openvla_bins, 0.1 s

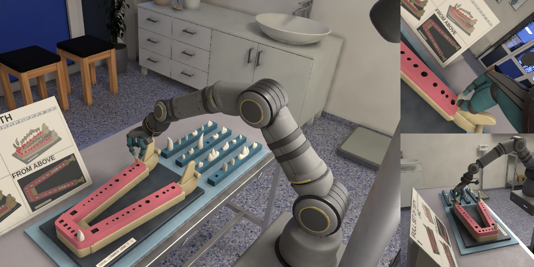R -197 65 1135, -6 84 54, -84 -34 42, 5, tips 14 27 104, 13 53 105, 6 37 54. Base. Camera 1608, 7 -84 -54

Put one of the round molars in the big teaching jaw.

129 129 129 128 128 128 0 128 128 128 128 128 128 128 128 128 128 128 128
